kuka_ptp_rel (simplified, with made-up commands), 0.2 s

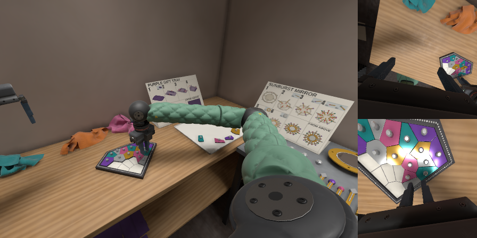R joints 58 69 -58 122 -99 97 42, 629 -383 58, 0 0 -100, 13 -99 0, 20. L joints 105 25 -89 92 -77 96 -112, 788 -9 294, 0 0 -100, 0 -100 0, 110. Torso joints 547. Base. Camera 125 -70 552, 59 -64 -49, -74 -68 1

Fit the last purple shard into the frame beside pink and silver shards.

R: PTP_REL {A1 -1.25, A2 5.30, A3 1.22, A4 1.13, A5 1.79, A6 -1.85, A7 -1.65}
